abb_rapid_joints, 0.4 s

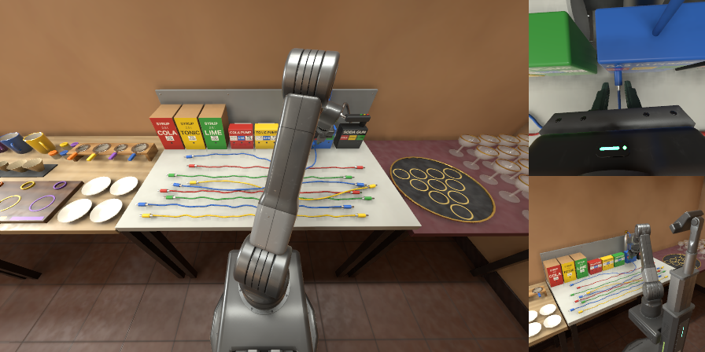R joints 21 45 69 14 44 -32, 669 -261 71, 43 2 -90, 5 -100 0, 27. Torso joints 397. Base. Head 0 46. Camera -86 -2 600, 70 0 -72, 0 -100 0
MoveAbsJ [20.9,44.7,68.7,13.9,43.9,-31.8], vmax, fine, tool0;
g_MoveTo 27.2;
Set_torso [397.4];
Set_base [0.0,0.0,0.0];
Set_head [-0.1,45.8];

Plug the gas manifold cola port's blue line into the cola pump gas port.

MoveAbsJ [16.0,38.2,74.1,17.3,47.3,-41.1], vmax, fine, tool0;
Set_base [0.1,0.0,0.0];
